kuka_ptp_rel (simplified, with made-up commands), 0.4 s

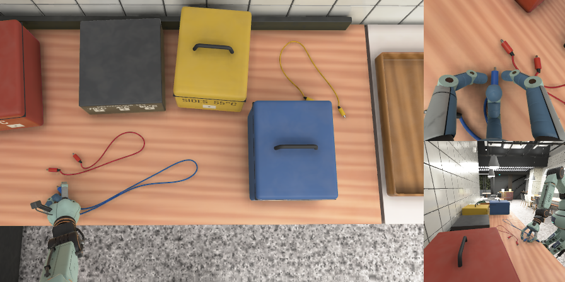R joints -54 52 100 13 -22 79, 367 559 6, 42 57 -71, 76 -64 -6, 28, tips 0 -22 138, 20 12 147, 18 -11 95. Torso joints 280. Base. Camera 512 119 1192, 17 6 -98, 41 -91 2

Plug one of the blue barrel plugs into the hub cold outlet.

PTP_REL {A1 -0.05, A2 0.07, A3 0.04, A4 0.04, A5 -0.14, A6 -0.01}
GRIP(28.5)
SET_thumb({thumb_x 0.0, thumb_y 0.8, thumb_z -4.1})
